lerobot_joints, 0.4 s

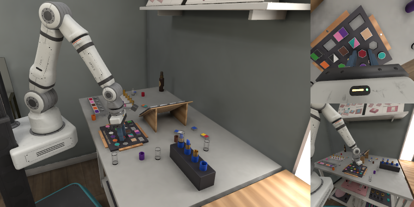R joints 57 18 133 4 21 -11, 287 -334 23, 10 -10 -99, -75 -66 0, 33. Torso joints 438. Base. Camera -196 -1058 567, 63 66 -40, 72 -69 1
{"j1.pos": 56.6, "j2.pos": 17.7, "j3.pos": 132.9, "j4.pos": 3.8, "j5.pos": 21.5, "j6.pos": -11.3, "grip.pos": 30, "t1.pos": 438.0, "forward.pos": 0.0, "left.pos": 0.0, "turn_left.pos": 0.0}

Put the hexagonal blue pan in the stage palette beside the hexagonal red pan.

{"j1.pos": 56.4, "j2.pos": 16.6, "j3.pos": 132.8, "j4.pos": 3.5, "j5.pos": 22.5, "j6.pos": -10.9, "grip.pos": 26, "t1.pos": 438.1, "forward.pos": 0.0, "left.pos": 0.0, "turn_left.pos": 0.0}
